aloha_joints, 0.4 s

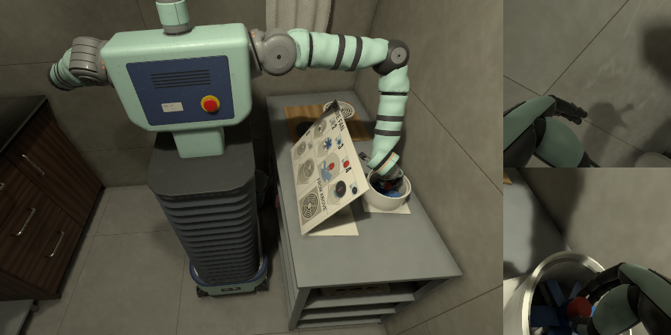R joints -9 89 -109 94 120 66 17, -119 -633 66, 0 0 -100, 22 -97 0, 20, tips 13 24 104, 20 57 105, 5 57 105. L joints 43 57 -47 133 70 -109 107, 414 177 270, 0 0 -100, -100 0 0, 81, tips 13 10 103, 18 -89 104, 3 -89 105. Torso joints 317. Base. Camera -646 -131 817, 67 -2 -74, -9 -100 -4
[0.753, 0.992, -0.819, 2.315, 1.216, -1.911, 1.863, 1.00, 0.013, 0.010, 0.103, 0.018, -0.089, 0.104, 0.003, -0.089, 0.105, -0.158, 1.559, -1.908, 1.641, 2.102, 1.157, 0.297, 0.25, 0.013, 0.024, 0.104, 0.020, 0.057, 0.105, 0.005, 0.057, 0.105, 0.317, 0.000, 0.000, 0.000]

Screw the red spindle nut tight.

[0.752, 0.992, -0.819, 2.314, 1.216, -1.910, 1.862, 1.00, 0.013, 0.010, 0.103, 0.018, -0.089, 0.104, 0.003, -0.089, 0.105, -0.197, 1.536, -1.907, 1.576, 1.923, 1.227, 0.242, 0.30, 0.012, 0.021, 0.104, 0.020, 0.059, 0.105, 0.005, 0.059, 0.104, 0.317, 0.000, 0.000, 0.000]
